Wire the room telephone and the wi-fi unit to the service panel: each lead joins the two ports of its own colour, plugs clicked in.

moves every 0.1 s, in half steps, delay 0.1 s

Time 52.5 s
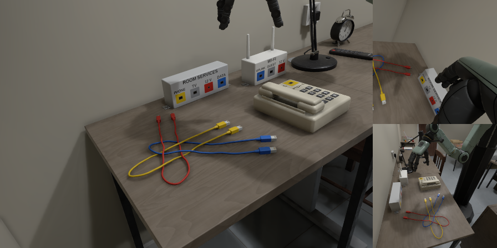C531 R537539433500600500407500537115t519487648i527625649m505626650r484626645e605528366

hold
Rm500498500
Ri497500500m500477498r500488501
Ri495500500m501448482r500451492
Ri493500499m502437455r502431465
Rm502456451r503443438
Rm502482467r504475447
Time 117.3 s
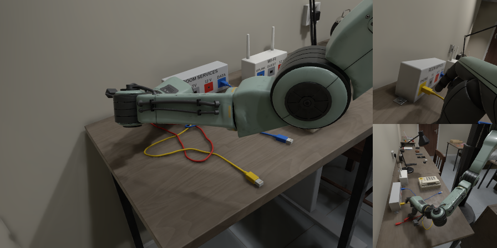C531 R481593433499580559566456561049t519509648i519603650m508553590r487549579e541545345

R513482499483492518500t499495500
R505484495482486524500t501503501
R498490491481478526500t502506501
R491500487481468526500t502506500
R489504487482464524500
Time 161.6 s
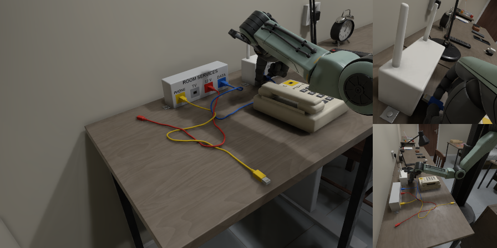C531 R559597474491597523582494556002t524540629i524569630m508554576r487552567e579556364

hold
hold
R500498502500498498500
R499498504500496498500
R497498505
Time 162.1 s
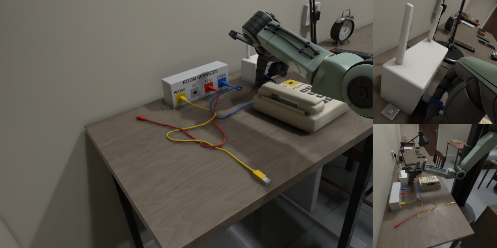C531 R559597475490597523579493561002t524540629i524569630m508554576r487552567e580557363

R497498505
R497498505
R497500505
hold
hold
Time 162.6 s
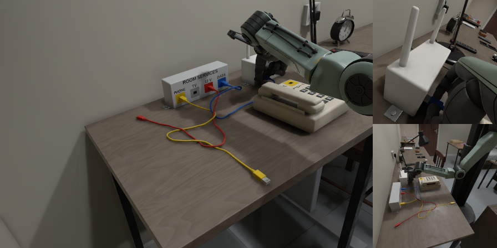C531 R558597476490597523579493561002t524540629i524569630m508554576r487552567e580556364

Rt502510495i502491496
Rt502512494i502490495
Rt502516492i503486492
R497498505502502500500t502520490i503483490
R494498509502508500500t503522488i504480487
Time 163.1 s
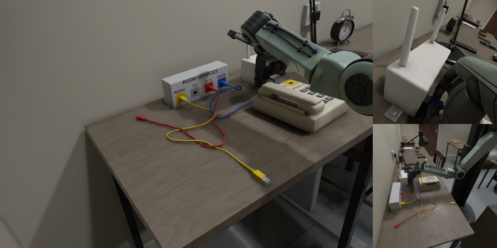C531 R559597476490597523579493561002t524540629i526569631m508554576r487552567e580556364

R489498512502516500500
R489500512500520500500
R490498514500516500500i504480488
R492498516502510500500
R492498516
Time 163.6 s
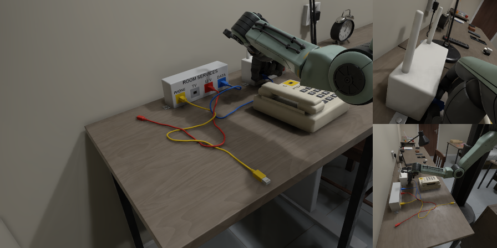C531 R557597478493596525586493550002t523540629i525569631m508554576r487552567e576552368

R490498516500502502500
Rt503521488i504480487
R490498516500500500500
hold
hold
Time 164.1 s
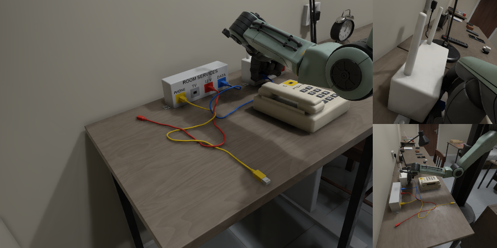C531 R557597479494596526587493548002t520541628i524569631m508554576r487552567e575551370

hold
R493498513500498500500
R496498509500490500500
R499498506500480500500
R502498500498478500500
R502498499498482500500
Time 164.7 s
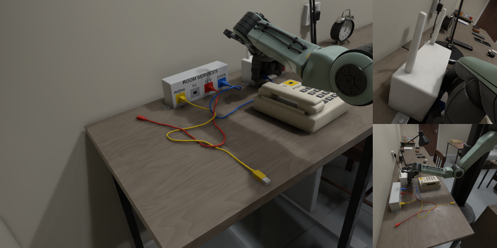C531 R557597479491596525583493556002t521541629i524569631m508554576r487552567e577553368

R500498500
R498498501500500500500
hold
hold
Rt501516492i503484491
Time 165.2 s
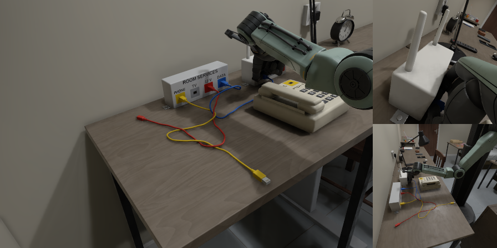C531 R557597479490597524580493559002t522541629i524569631m508554576r487552567e578554366

Rt500506497i501494497
Rt500499500i499500500
Ri498501500
Rt500499500
Ri500501500
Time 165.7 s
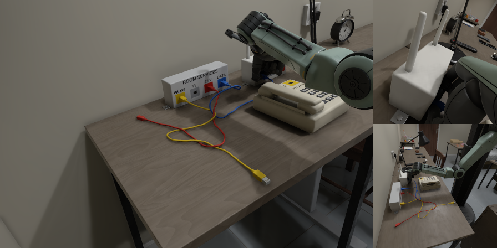C531 R557597479490597524580493559004t522539629i524570631m508554576r487552567e578554367

Rt500497500i499503500
Rt500493500i499509499m500499504r500498503
Rt500491500i498514499m500499507r500497507
Rt500495500i498513499m500500507r500497508
Rt500499500i499509500m500500507r500498507
Rt500501500m500500506r500499505
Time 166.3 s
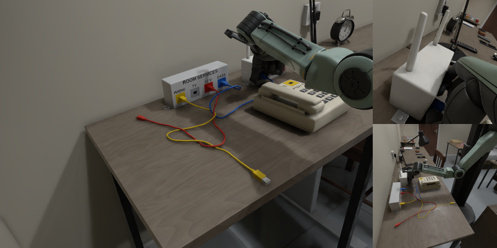C531 R557597479490596524580493559018t522530629i523582630m508553582r487549574e578554367

Rm500499505
Ri500501500r500500502
Ri500500501
Ri500499501
Ri500498501
Ri500498500
Ri500498500
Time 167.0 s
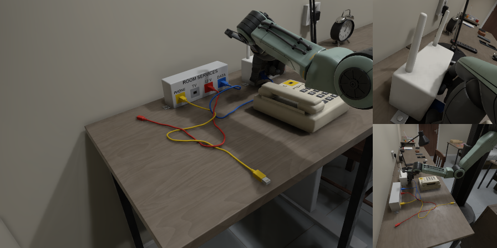C531 R557597479490596524580493559018t522531629i523584631m508552589r487548579e578554367

Ri500498500
Ri500497500
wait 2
Ri500498500
R498498500
R499488498
R500478494498498500500i500498499
R499468481498488501500
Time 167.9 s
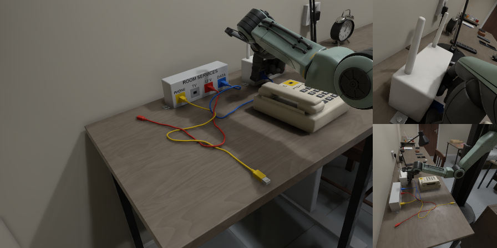C531 R557595479490597524580493559016t522531629i523581631m508552589r487548579e578554367

R498462468497476503500
R492462451496462507500i500501500
R485464436493452511500
R477470420493444511500
R470474406493440511500
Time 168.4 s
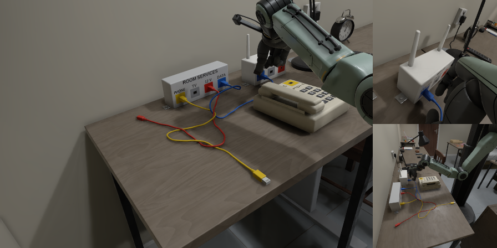C531 R553585466478596515557500582016t522531629i523581630m508552589r487548579e584560357

R467480395493438513500
R464484390493438513500
R462492387495440511500
R461498385495442511500
R461502385493444511500
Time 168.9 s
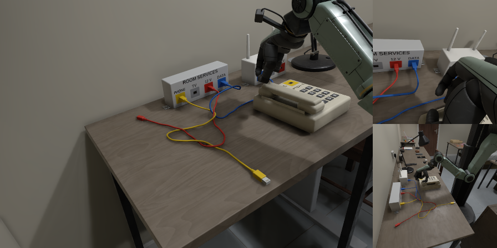C531 R543581436466594495504507600016t522531629i523581630m508552589r487548579e593567340

R460504387493444511500
R460510387493442513500
R461514385493442513500
R463518386495442511500
R462522387495440511500
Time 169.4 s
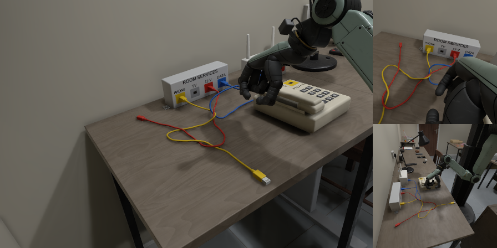C531 R533583403466590473452508587016t522531629i523581630m508552589r487548579e599569325

R464528390493438513500
R465532392493438513500
R472534406495442513500
R478534422495448511500
R485526445496460509500
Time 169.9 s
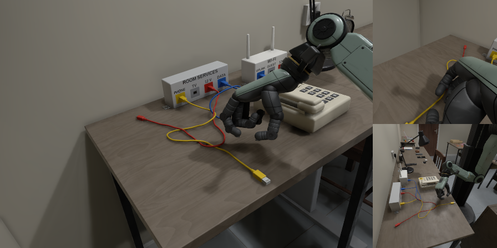C531 R524590375478586455412503548016t522531629i523581630m508552589r487548579e602570317

R492518467497474505500
R496512484497486503500
hold
hold
R503502497500494500500t501501500i500499500
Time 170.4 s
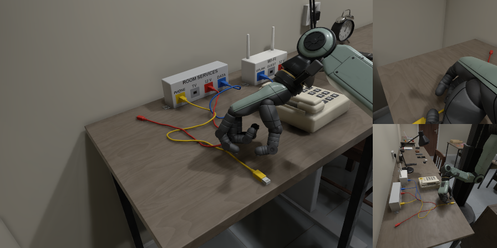C531 R523593368483585450405500532016t522531629i523581630m508552589r487548579e602570318

R504506493500488500500t500504500i500497500
R507512487498476500500t501505499i501496499m500500499r500500499
R511518480498464500500t500501500i500499500m500500501r500500501
R512520476500458500500t500499500i500499500m500500501r500500501
R513522474500456500500t501505498i501493498m500500498r500501498
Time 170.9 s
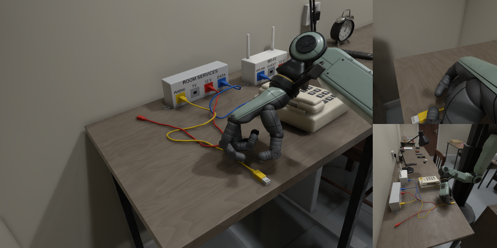C531 R526597364496585447400500507012t522534629i523578630m508552589r487548580e599569323

R511524480500464500500t500499500i500499500m500501500r500501500
R507528487500476500500t500502500i500499500
R504526493t499498501i499503501r500499501
R500520498m500500501
R500512500500500498500t500499500
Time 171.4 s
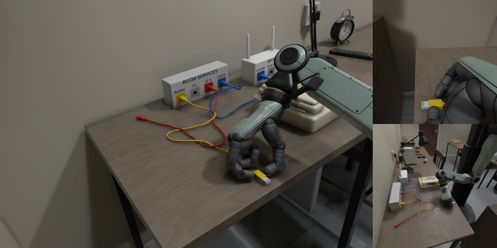C531 R528603360507585447401500487010t522536628i523577630m508553589r487548580e597569326

hold
hold
Rt500501500i500499500
Rt500504500i501496500
hold
Ri500496500
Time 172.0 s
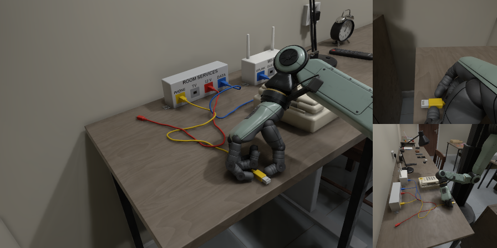C531 R528604361507585448401500487009t523536628i524576630m508553590r487548579e597569326

Rt499502500i500496500
Ri500496500
Rt499500499i500498499m500500499
Rt500504498i501494498m500500497r500501498
Rt501508497i502491496m500499496r500500496
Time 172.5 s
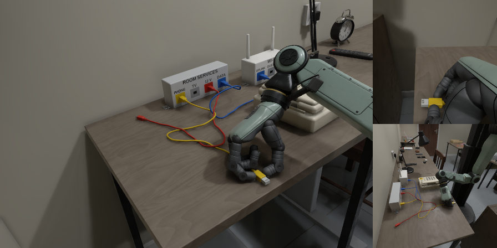C531 R528604361507585448401500487004t523539628i524572631m508553590r487548579e597569326

Rt501509497m500500496
Rm500500496r500500497
Ri501492496m500500496r500500497
Rm500500496r500500497
Rt500508496m500500496r500501497
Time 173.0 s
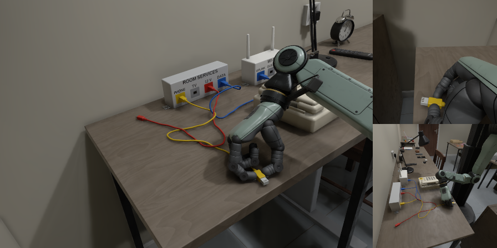C531 R528604361507585448401500487002t523540628i525570630m508552583r486548574e597569326

Rm500500496r500501497
R502502499t501510496i502490496m500500497r500501497
R502490500504502501500t501516493i503485492m500501498r500501497
R500474506510502502500t501517492i503484491m500501498
R499458522523502506500t501513494i503487493m500501498r500501498
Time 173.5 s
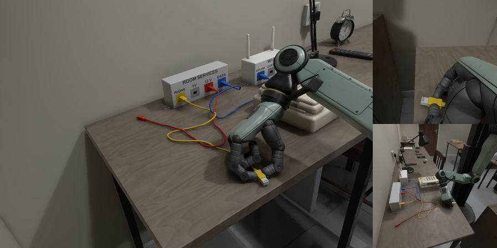C531 R528603361507586449401500487001t523541628i525570631m508553577r486550569e597569326

R499448539537502509500t500510495i501489494r500502498
R498444559548498516500t500508496i499491495
R498446574555496520500t501510496i500489495
R498448582558494523500t501512495i502488494
R500450582560492523500t501514493i502486492
